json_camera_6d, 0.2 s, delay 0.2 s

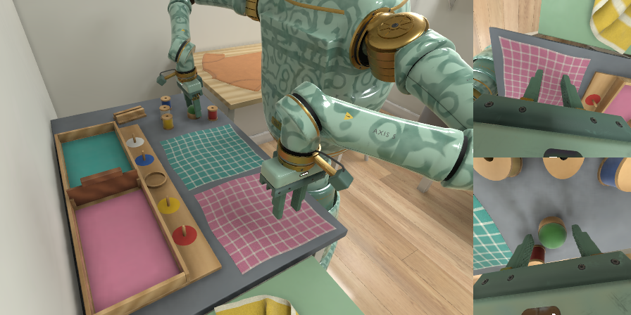R -153 -175 1052, 8 73 68, -51 -56 66, 69. L 97 97 570, -2 78 62, -88 28 -39, 33. Base. Camera 545, 4 -79 -61
{"right": {"position": [-0.153, -0.175, 1.052], "rotation": [-0.860, 0.392, -0.328, -0.505, -0.555, 0.660], "gripper": 0.069}, "left": {"position": [0.097, 0.097, 0.570], "rotation": [0.483, 0.554, -0.678, -0.875, 0.284, -0.391], "gripper": 0.033}, "base": [0.000, 0.000, 0.000]}

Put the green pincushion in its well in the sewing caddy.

{"right": {"position": [-0.154, -0.168, 1.057], "rotation": [-0.860, 0.392, -0.328, -0.505, -0.555, 0.660], "gripper": 0.069}, "left": {"position": [0.097, 0.097, 0.570], "rotation": [0.483, 0.554, -0.678, -0.875, 0.284, -0.391], "gripper": 0.033}, "base": [0.000, 0.000, 0.000]}
